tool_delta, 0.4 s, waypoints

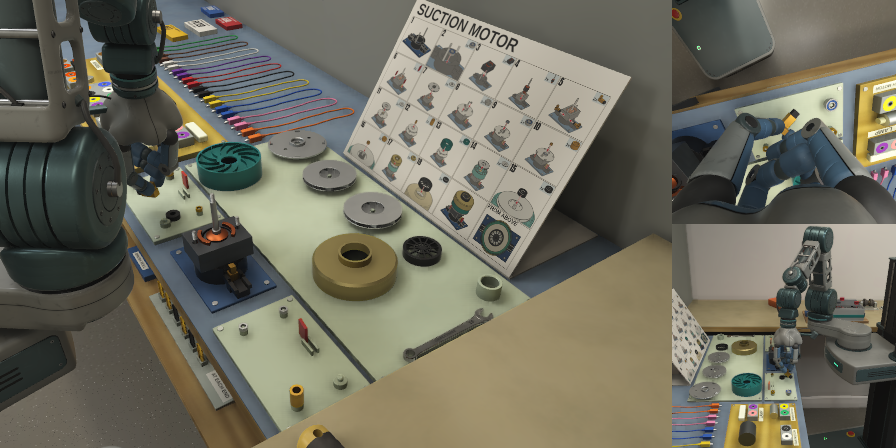R -276 482 787, -6 99 12, 41 -9 91, 2, tips 0 -12 157, -15 0 128, 0 9 158, 23 0 97. Base. Camera 1349, 1 58 81, 100 -1 0

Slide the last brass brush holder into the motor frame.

R476494493508493428498t500512493i497500497m500484490r501500501 B500500500
